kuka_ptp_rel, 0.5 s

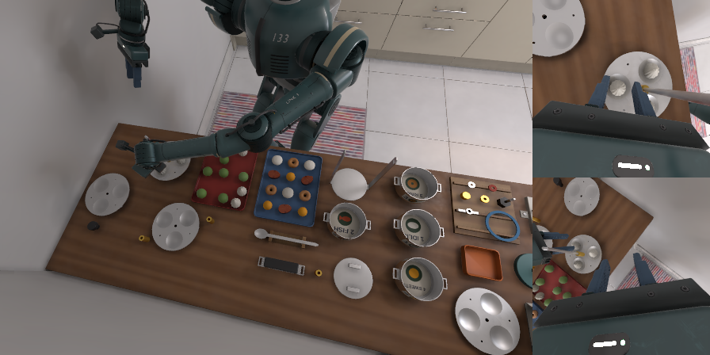R joints 132 68 -115 126 -97 80 66, 447 -294 246, 50 -8 -86, -17 -98 -2, 42. L joints 85 -6 -93 37 -70 63 -46, 599 -117 85, 6 -50 -87, -99 -12 0, 40. Torso joints 343. Base. Camera 568 455 833, -24 -29 -93, -67 74 -6

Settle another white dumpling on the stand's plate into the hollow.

R: PTP_REL {A1 0.02, A2 0.04, A3 0.00, A4 0.05, A5 -0.01, A6 0.01, A7 0.01}
L: PTP_REL {A1 -3.43, A2 -0.87, A3 -0.45, A4 -2.54, A5 -0.59, A6 -2.12, A7 -2.69}
L: GRIP(31.0)
